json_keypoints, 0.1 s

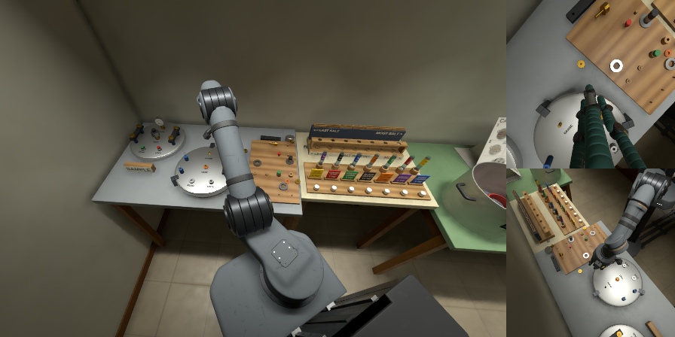R 688 -119 137, 7 -29 -96, -61 -77 19, 26. Base. Head -28 51. Camera 7 133 832, 55 -30 -78, -47 -88 0
{"arm": {"points": [680.3, -84.5, 251.9, 702.5, -101.1, 132.9, 674.3, -136.6, 141.5]}, "base": [0.0, 0.0, 0.000], "head": [-0.490, 0.893]}

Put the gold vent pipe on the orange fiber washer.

{"arm": {"points": [680.1, -120.4, 249.0, 694.9, -142.9, 130.1, 685.1, -182.5, 144.2]}}
